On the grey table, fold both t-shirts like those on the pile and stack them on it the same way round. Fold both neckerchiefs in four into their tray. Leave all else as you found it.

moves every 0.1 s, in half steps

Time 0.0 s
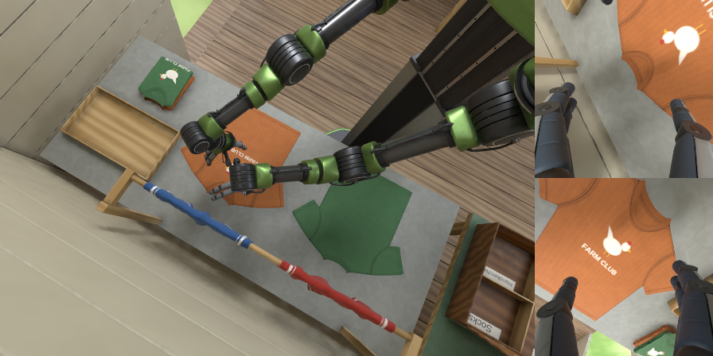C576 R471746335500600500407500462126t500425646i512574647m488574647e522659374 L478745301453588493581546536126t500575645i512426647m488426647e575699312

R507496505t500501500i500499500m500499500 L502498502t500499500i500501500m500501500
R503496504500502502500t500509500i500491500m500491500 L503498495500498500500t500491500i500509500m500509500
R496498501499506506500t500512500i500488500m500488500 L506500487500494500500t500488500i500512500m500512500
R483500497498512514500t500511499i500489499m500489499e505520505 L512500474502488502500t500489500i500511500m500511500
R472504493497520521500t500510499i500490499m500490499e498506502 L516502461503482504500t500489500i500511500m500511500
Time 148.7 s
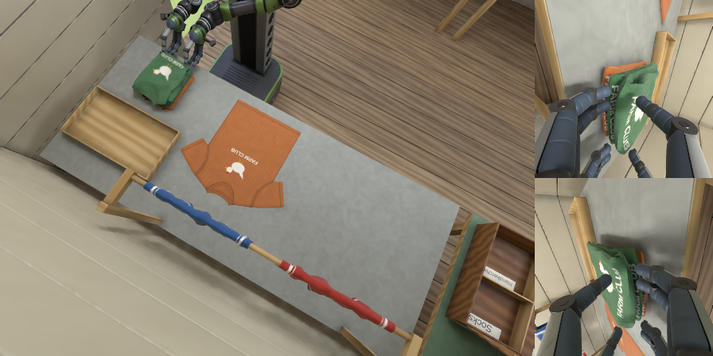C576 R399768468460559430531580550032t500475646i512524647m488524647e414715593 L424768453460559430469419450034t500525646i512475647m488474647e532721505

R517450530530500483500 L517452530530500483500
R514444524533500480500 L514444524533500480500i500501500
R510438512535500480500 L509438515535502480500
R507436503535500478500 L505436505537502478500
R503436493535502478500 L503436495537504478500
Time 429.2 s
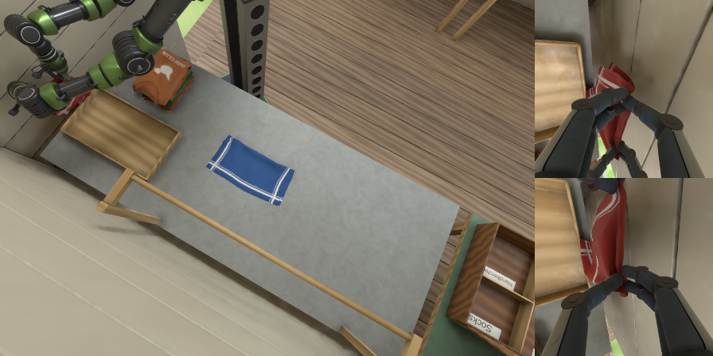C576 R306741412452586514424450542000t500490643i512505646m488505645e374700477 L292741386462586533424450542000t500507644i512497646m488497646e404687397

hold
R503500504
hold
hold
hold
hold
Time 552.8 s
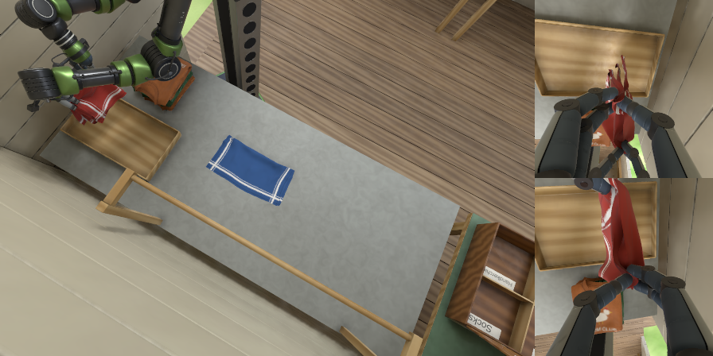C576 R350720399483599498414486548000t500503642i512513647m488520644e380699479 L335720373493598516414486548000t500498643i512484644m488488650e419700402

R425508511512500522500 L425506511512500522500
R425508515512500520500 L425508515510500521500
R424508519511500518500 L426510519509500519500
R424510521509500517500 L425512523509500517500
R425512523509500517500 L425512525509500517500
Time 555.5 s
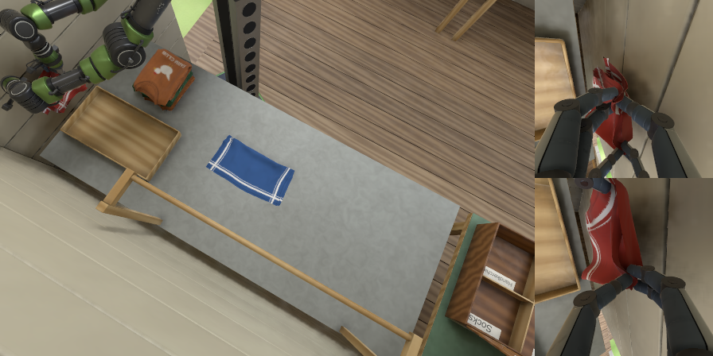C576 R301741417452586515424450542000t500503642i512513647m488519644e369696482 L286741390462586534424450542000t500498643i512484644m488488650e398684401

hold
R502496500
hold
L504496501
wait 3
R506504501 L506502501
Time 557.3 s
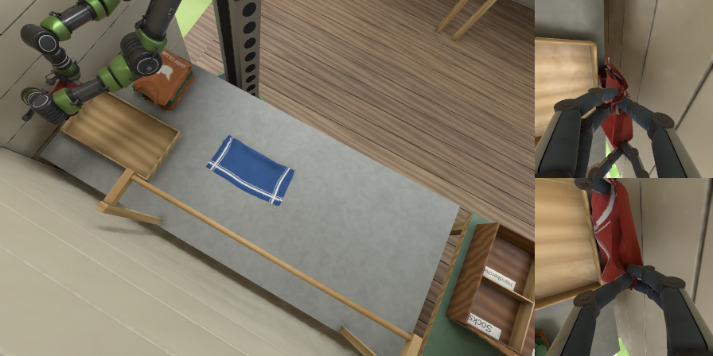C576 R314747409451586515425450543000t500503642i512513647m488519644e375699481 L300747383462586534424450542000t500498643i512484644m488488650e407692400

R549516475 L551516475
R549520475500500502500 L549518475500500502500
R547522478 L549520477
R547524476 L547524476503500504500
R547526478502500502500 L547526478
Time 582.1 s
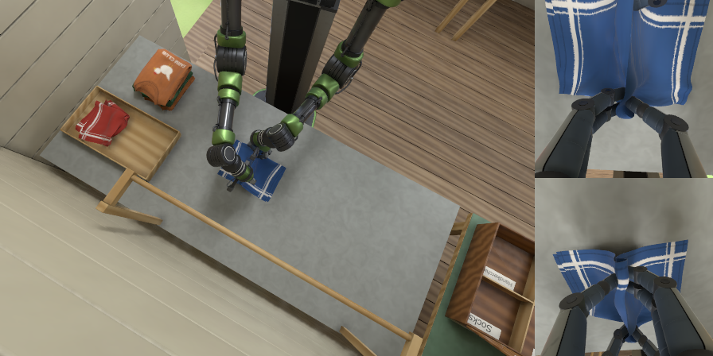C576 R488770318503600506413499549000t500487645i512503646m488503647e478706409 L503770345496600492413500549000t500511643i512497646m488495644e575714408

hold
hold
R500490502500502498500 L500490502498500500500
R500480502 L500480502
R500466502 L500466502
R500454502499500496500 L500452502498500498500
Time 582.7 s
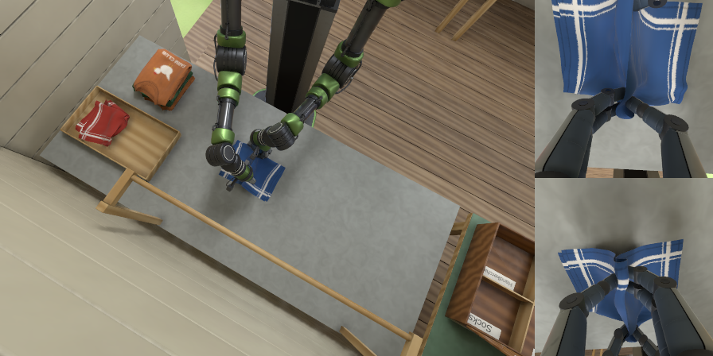C576 R488768318504600506413500550000t500487645i512503646m488503647e477706410 L503768345496600492413501549000t500511643i512497646m488495644e575714408

R500442502 L502442502
R502434502499500496500 L502434502498500498500
R502430502501500496500 L502430502498500498500
R502430502501500496500 L502430502498500498500
R502428502501500494500 L502430500497498496500
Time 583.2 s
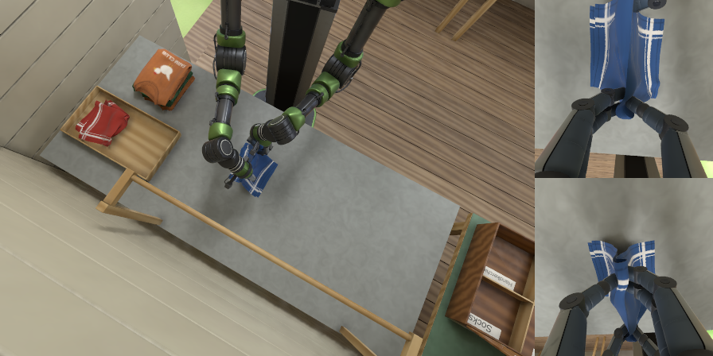C576 R488756318506600506413502550000t500487645i512503646m488503647e477706410 L503756345497599490413502549000t500511643i512497646m488495644e575714408

R502430502 L502430500497498496500
R504430501501500494500 L502430500495500497500
R504430501501500494500 L504430501495500497500
R506432501499500492500 L506432501495500495500
R510432500494500489500 L510432500494500489500
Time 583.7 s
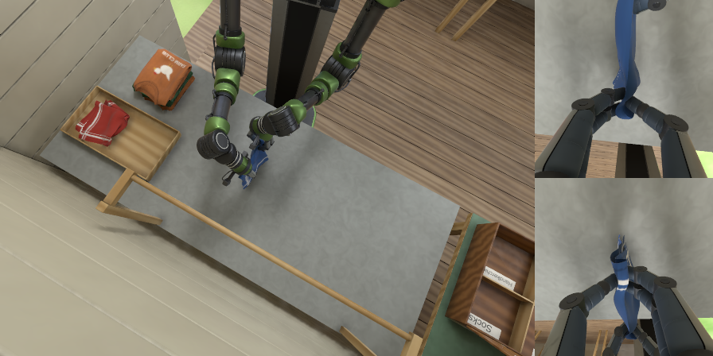C576 R489743318510599506413506550000t500487645i512503646m488503647e476705408 L504743344499599488413505549000t500510642i512497646m488495644e573713406

R516434499492500487500 L516434499494500487500
R522434498491500485500 L522434498491500485500
R526438496491500485500 L528438497491500485500
R528444495493500485500 L530444497491500485500
R526454496494500487500 L526454498494500487500
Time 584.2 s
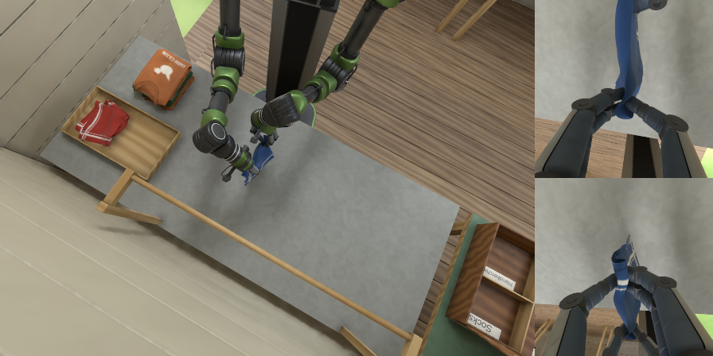C576 R493731317519598501414516549000t500487645i512503646m488503647e476705407 L508731344508598483414516548000t500510642i512497646m488495644e570712403

R522464498494500491500 L520464499494500491500
R514476500 L514478500
L508488501497500496500
R504494501500500498500
hold
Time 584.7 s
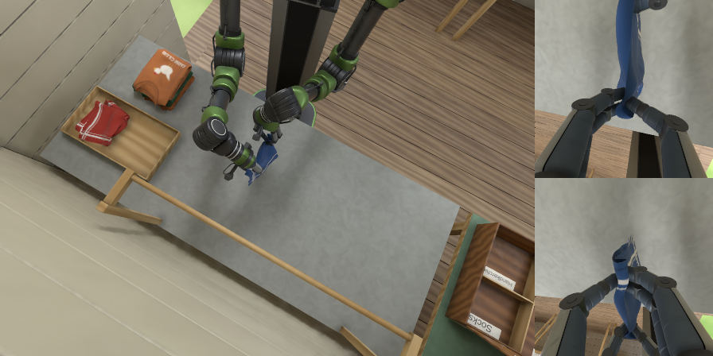C576 R495727316523597499415521549000t500487645i512503646m488503646e476704407 L511727343512597480415520548000t500510642i512497646m488495644e569711402

hold
hold
hold
hold
hold
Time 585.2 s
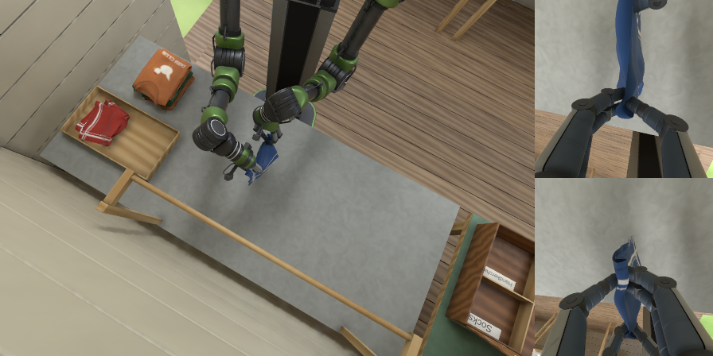C576 R496727316524597499415521549000t500487645i512503646m488503646e476704407 L511727343513597480415521548000t500510642i512497646m488495644e569711402

hold
hold
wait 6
B500498500
B500492500
B499482501
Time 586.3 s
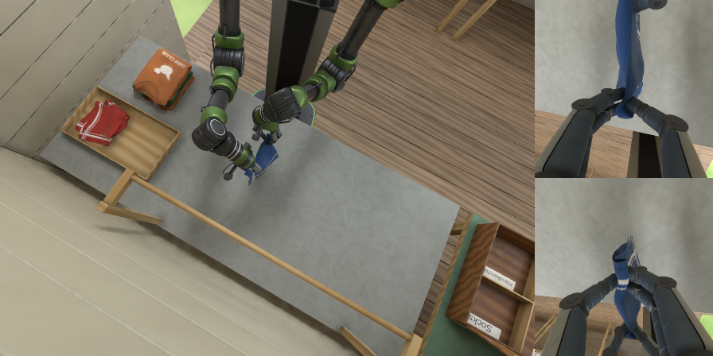C576 R495727316523597499415521549000t500487645i512503646m488503646e475704407 L510727343512597480415521548000t500510642i512497646m488495644e568711402

B499472501
B498462501
B498454500
B497447501
B498441501
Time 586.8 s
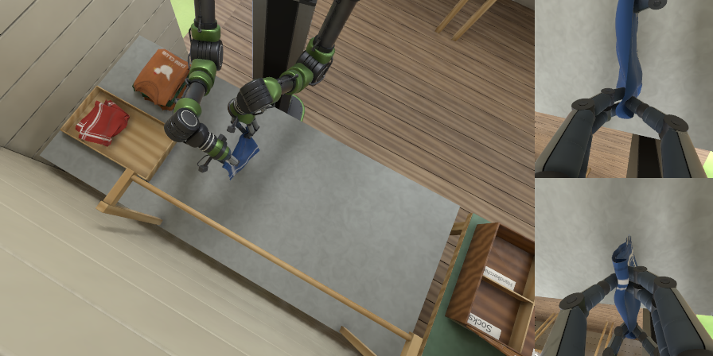C576 R473727324524597499415521548000t500487645i512503646m488503646e456704413 L488727350513597480414521548000t500510642i512497646m488495644e549711408

B498437501
B497433501
B497432502
B497431502
B497432501
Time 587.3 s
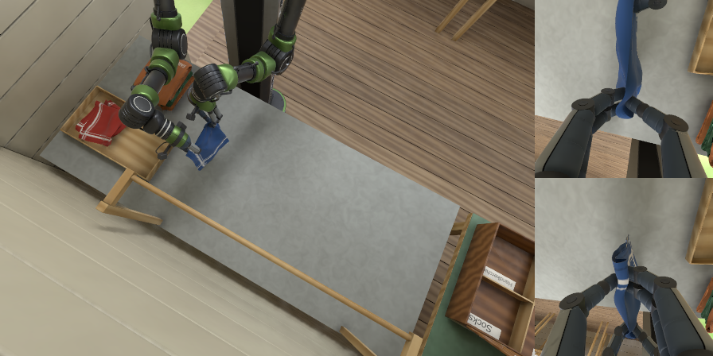C576 R441727333524597499415521548000t500487645i512503646m488503646e424704423 L456727360513597480414521547000t500510642i512497646m488495644e517711419

B497435501
B497439501
B498444501
B498451501
B498459501
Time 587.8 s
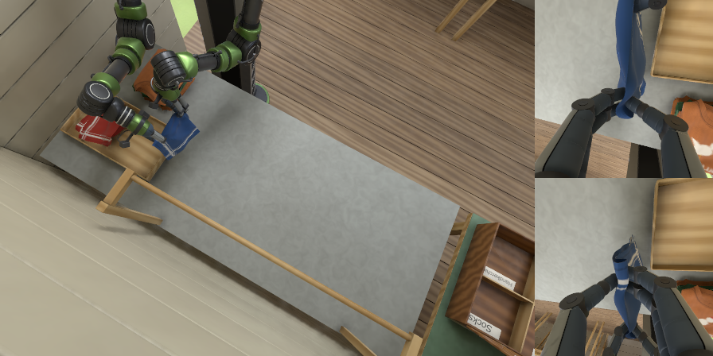C576 R413727342524597499415521548000t500487645i512503646m488503646e395704431 L428727369513597480414521547000t500510642i512497646m488495644e488711428

B498467501
B499476500
B500486500
hold
hold
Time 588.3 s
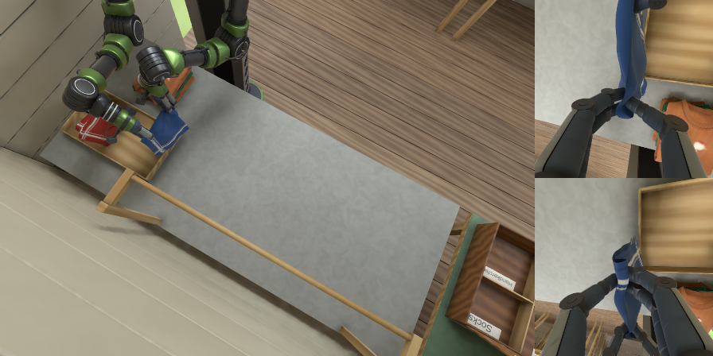C576 R405727344524597499415521548000t500487645i512503646m488503646e385704434 L420727371513597480414521547000t500510642i512497646m488495644e477711431

hold
hold
hold
hold
hold
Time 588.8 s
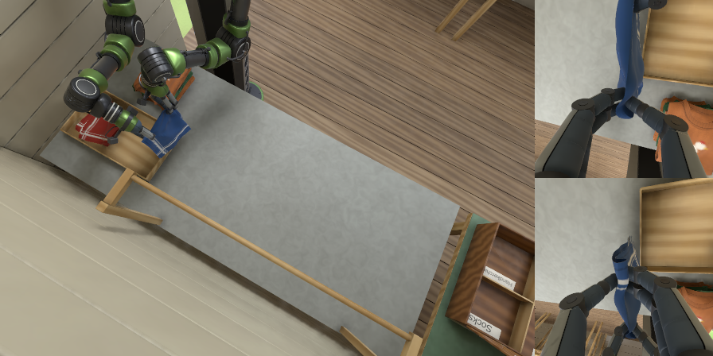C576 R405727344524597499415521548000t500487645i512503646m488503646e385704434 L420727371513597480414521547000t500510642i512497646m488495644e477711431

hold
hold
hold
hold
hold
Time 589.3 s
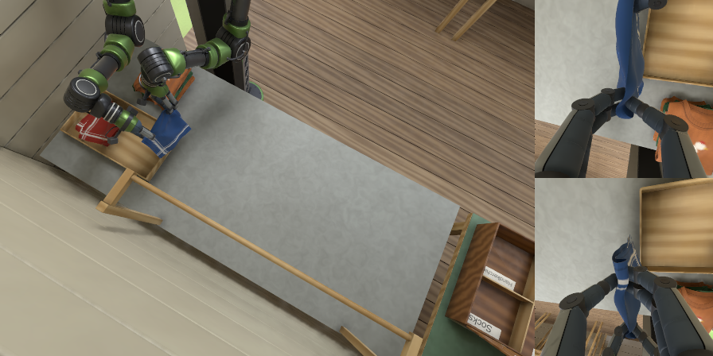C576 R405727344524597499415521548000t500487645i512503646m488503646e385704435 L420727371513597480414521547000t500510642i512497646m488495644e477711431

hold
hold
hold
hold
hold
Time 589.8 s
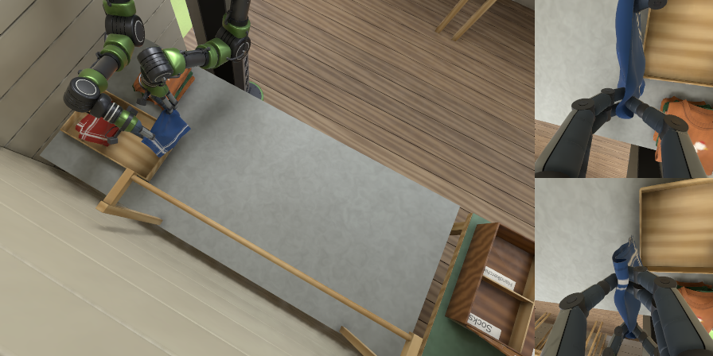C576 R405727344524597499415521548000t500487645i512503646m488503646e385704434 L420727371513597480414521547000t500510642i512497646m488495644e477711431

hold
hold
hold
hold
hold
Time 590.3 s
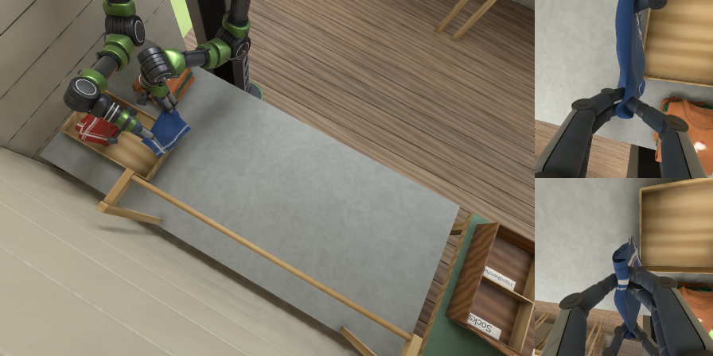C576 R405727344524597499415521548000t500487645i512503646m488503646e385704435 L420727371513597480414521547000t500510642i512497646m488495644e477711431

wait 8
R499498496 L499500496
R498500488498500498500 L498500488500500498500
R496502478497500496500 L496500476497502494500
R495504468497500492500 L494502466497502492500
R494506463495502493500 L495506458496502490500
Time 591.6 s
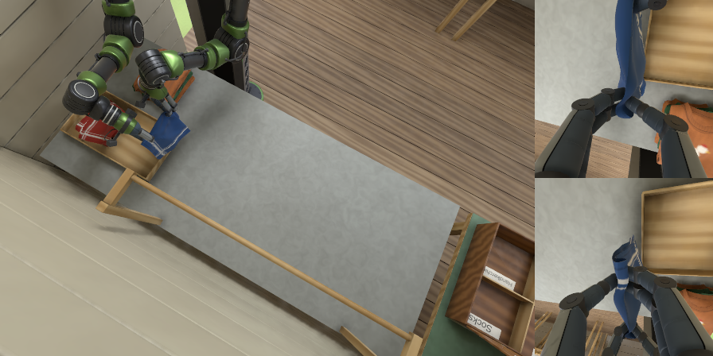C576 R405727341525597498415523547000t500487645i512503646m488503646e384703433 L420727368515597479415523547000t500510642i512497646m488495644e476711429

R495508456494502491500 L495510456496502490500
R497510456494502491500 L496510454494502491500
R498514454494502491500 L498512454494502491500
R500516453495500493500 L502516451495502493500
R504520451495500493500 L505520448495500493500
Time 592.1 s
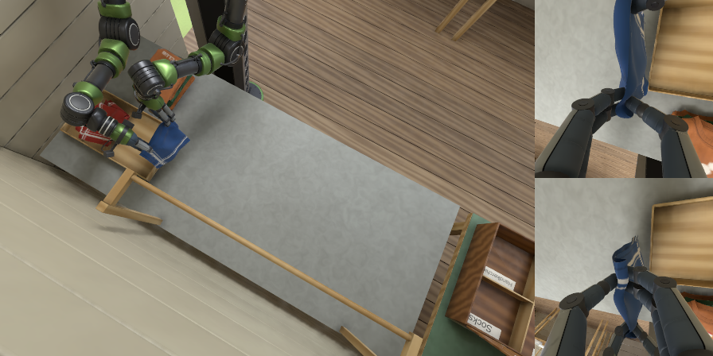C576 R404729332531595495417529547000t500487645i512503646m488503646e383700427 L419729359520595477417529547000t500510642i512497646m488495644e472708424

R506524452495500493500 L508524452495500493500
R509528456495500493500 L509528456495500493500
R507534468495500493500 L507534468
R505540481495500495500 L505540479495500495500
R503546491495500495500 L504546489495500495500
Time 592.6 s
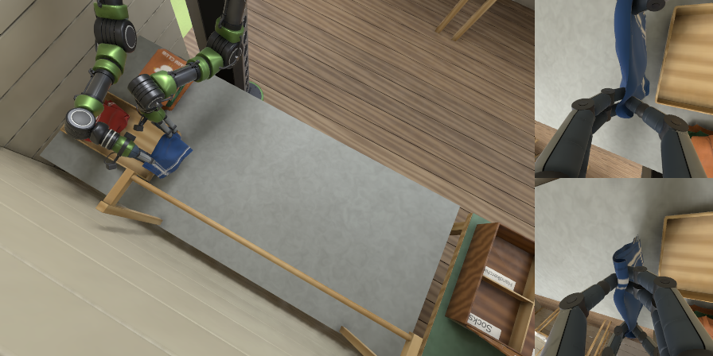C576 R405735324535593493418534546000t500487645i512503646m488503646e382696422 L420735351524594474418534546000t500510642i512497646m488495644e471707421

R501548496495502495500 L502550498495500493500
R492544503495502495500 L493544505
R482538511497500494500 L482538511497500494500
R469528520497500496500 L469530520
R460522525497500496500 L460524525497500496500
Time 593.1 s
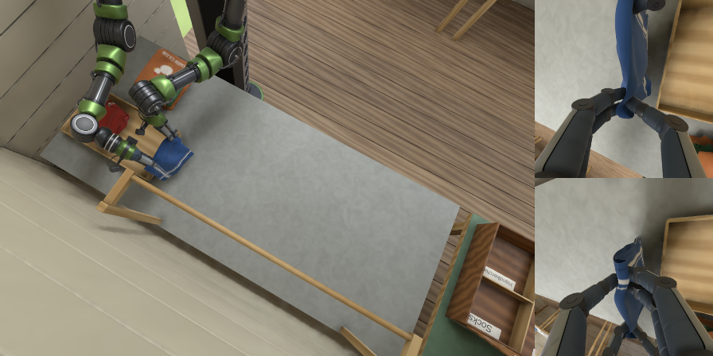C576 R403744324538592490420538546000t500487645i512503646m488503646e381697424 L418744351528592472420538546000t500510642i512497646m488495644e471707422

R456518528497500496500 L456518528
R456516530497500496500 L454514530497500496500
R454514530497500496500 L456514530
R456514530 L456514528497500496500
R456514528499500496500 L456514528
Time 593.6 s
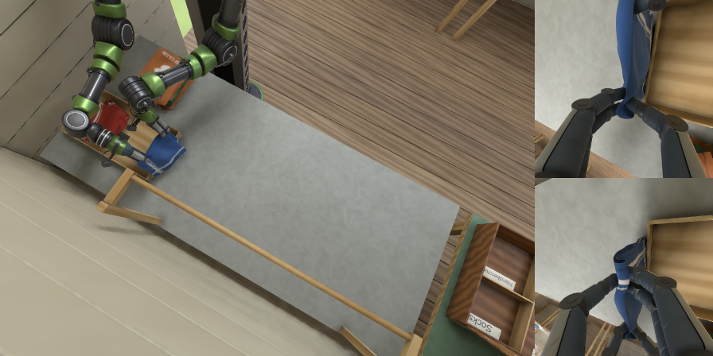C576 R395747330540591489421541545000t500487645i512503646m488503646e377700428 L410747356530591471421541545000t500510642i512497646m488495644e467707424

R458514525499500496500 L456514528497500496500
R456516526497500496500 L456516528
R458518527497500496500 L458518527497500496500
R458520527497500496500 L458520527
R460522527 L460522525497502496500
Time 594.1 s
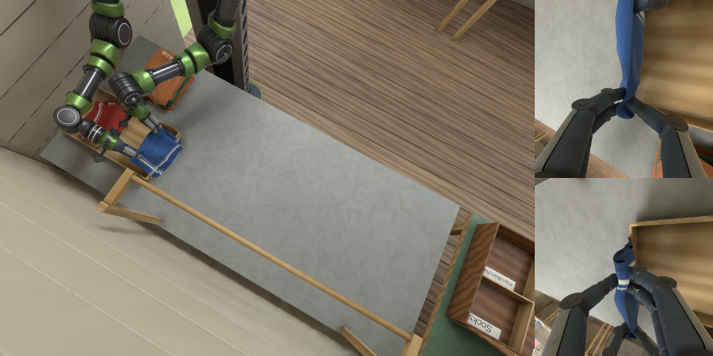C576 R386750334543590488422544544000t500487645i512503646m488503646e374702432 L401750361533590470422543544000t500510642i512497646m488495644e463705425

R460524525497500496500 L460524525
R462526525 L462526525497500496500
R462528525497500496500 L462526525
R462528525 L462528525497500496500
R462528525499500496500 L462528525
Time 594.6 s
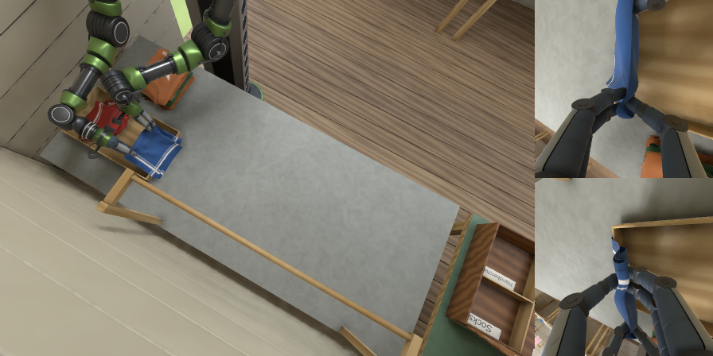C576 R378756339545588487423546544000t500487645i512503646m488502646e371702434 L393756365535588469423546544000t500510642i512497646m488495644e458703425

R464528524 L464530524
R466528524497500496500 L464530524498500498500
R466530524 L465530522498500498500
R466532524497500496500 L468532524497500496500
R465532522 L467532522
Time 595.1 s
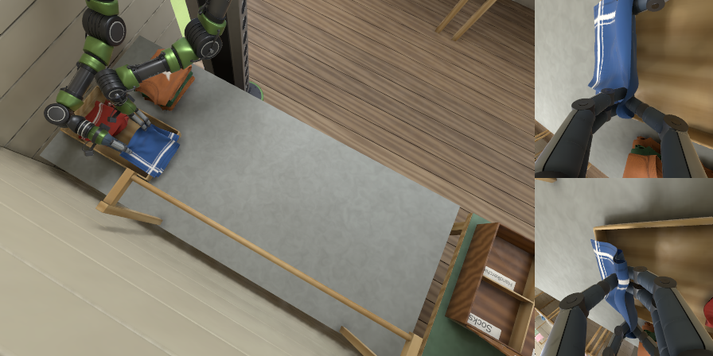C576 R371762343547587485424548543000t500487645i512503646m488502646e368702435 L386762369537587467424548543000t500510642i512497646m488495644e453701425

R469532520 L469530521
R472530517498500498500 L473530519498500498500
R478524516 L478524516
R484518513 L484520513
hold
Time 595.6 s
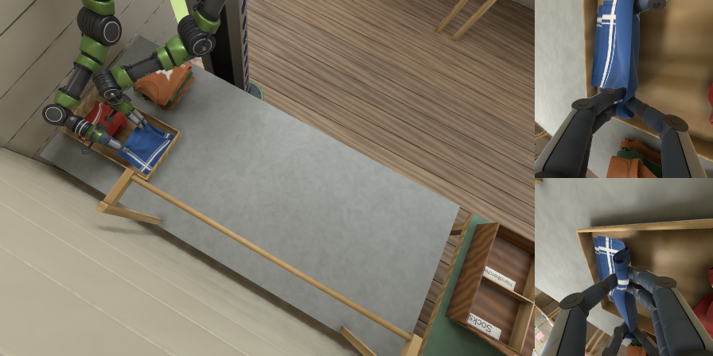C576 R365767346548586485425550543000t500487645i512503646m488502646e365701435 L380767372538586466424550542000t500510642i512497646m488495644e448698425

R497504505500500500500
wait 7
R504496501
hold
hold
hold
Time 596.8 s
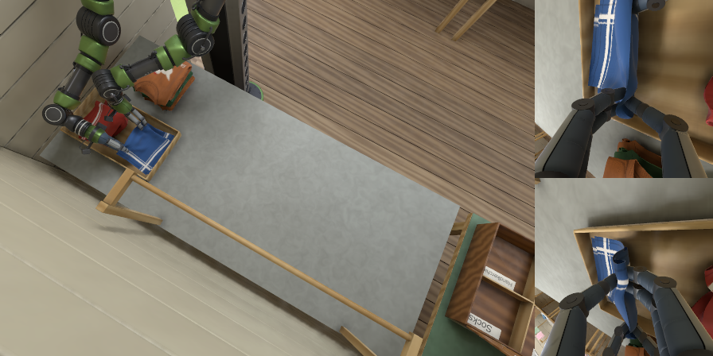C576 R365768346548586485425550543000t500487645i512503646m488502646e364701435 L380768373538586466424550543000t500510642i512497646m488495644e447698425

R501502504 L501502504
R497506507 L497506505
R491510510 L491510508
R486514513 L488514510500500498500
R482518513 L484518513
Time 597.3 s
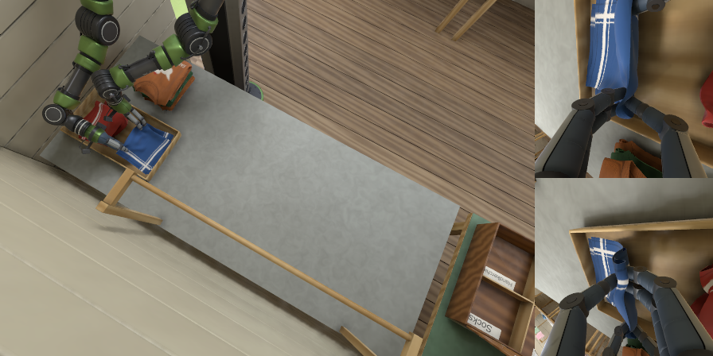C576 R363770347548586485425550543000t500487645i512503646m488502646e364701434 L378770374538586466425550542000t500510642i512497646m488495644e446697425

R478522516 L480522516
R476522516 L476522516
R476522516 L477522518
R476522516 L477522518
R474522517 L477522518
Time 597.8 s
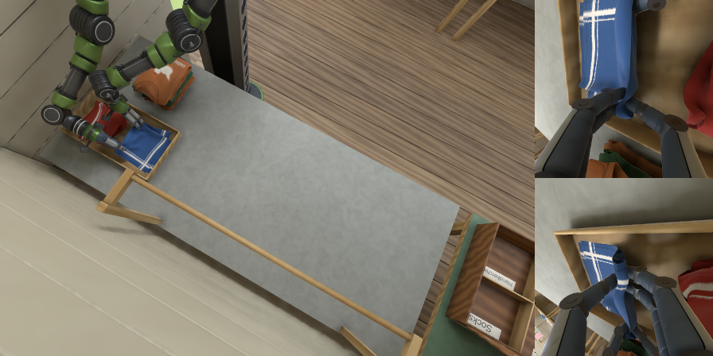C576 R358775350548586485425550543000t500487645i512503646m488502646e360699433 L373775377539586466425551542000t500510642i512497646m488495644e440692424

R476520516 L477520518
R478516516 L478516516
R482512513 L482512513
R486508511 L488508512
hold
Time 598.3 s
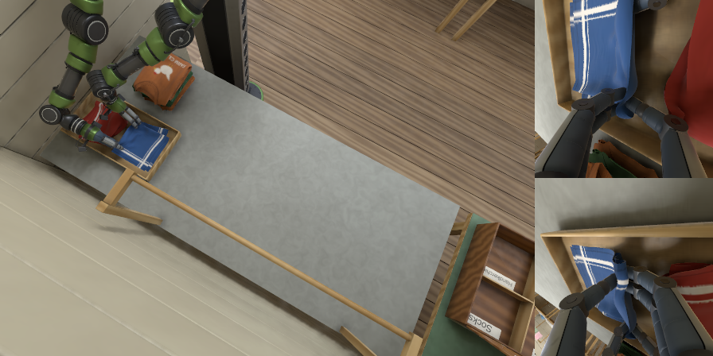C576 R354778352548586485425550543000t500487645i512503646m488502646e357696431 L369778379539586466425551542000t500510642i512497646m488495644e433686423

hold
L503500504
R503498504
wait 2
Rm500481490 Lt500483491i500518490
R502496502t500516492i500490494m500490493 L502496502502500502500t500489495i500510494m500507496
Rt500502498i500506499m500506498 Lt500502500i500494499m500494500
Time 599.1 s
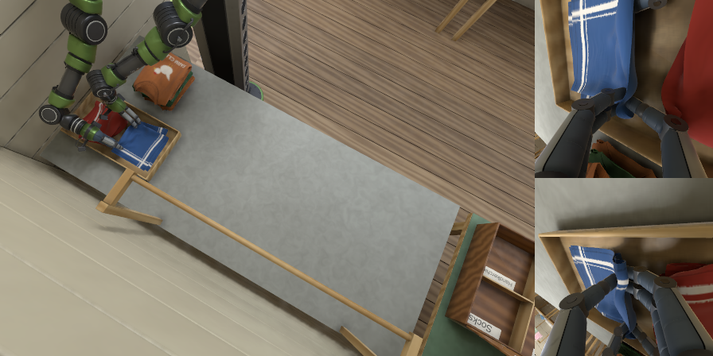C576 R354778353548586485425550543000t500487645i512503646m488503646e356696431 L369778379539586466425550543000t500510642i512497646m488495644e432685423

Rt500492501i500516501m500517500 L503496504t500511503i500483501m500485502
R500496502498500502500t500489502i500517501m500518501 L503496504502500502500t500513503i500482501m500484502
Lm500488502
Rt500496501m500506501 L503496504t500504501i500494500m500495501
Ri500502500
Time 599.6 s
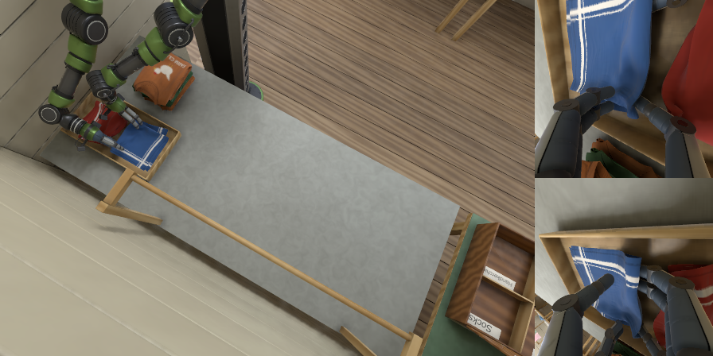C576 R353778353548586484424550542026t500478646i512521647m488521647e356696432 L369778380538587468424549543026t500522645i512479646m488479646e433685423

R502496502 L503494504502500502500
R500494502498502502500
hold
R503496504
hold
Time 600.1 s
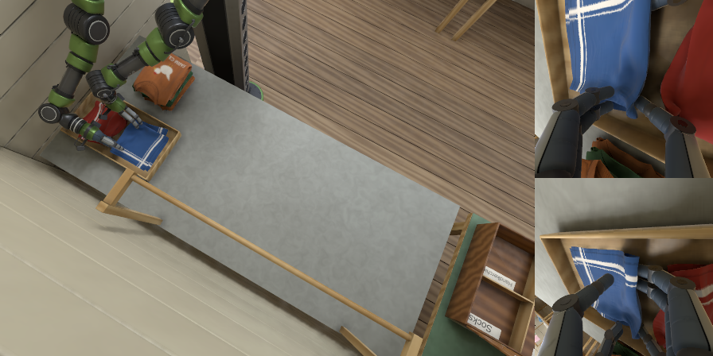C576 R353778352547587483424549543027t500477646i512522647m488521647e357697433 L368778380537587469424548544027t500523646i512479646m488479647e433686423

hold
hold
R499496504 L499496504500500502500
R493494507502500502500 L495496507501500504500
R486490511 L488492512503498508500
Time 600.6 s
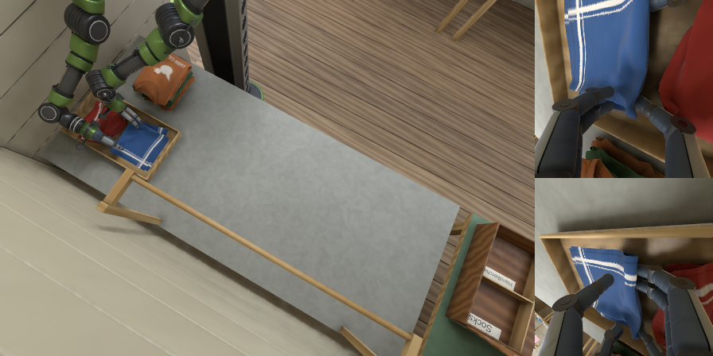C576 R352778353546587483424549543027t500477646i512522647m488521647e357697433 L368778380537588469424547544027t500523646i512479646m488479647e433686423

R482488513 L484490515504498510500
R478484516502500502500 L482484515506498511500
R476480516503500504500 L483482517506500513500
R474474515 L483478517509500515500
R476472514501500504500 L487474516509500517500
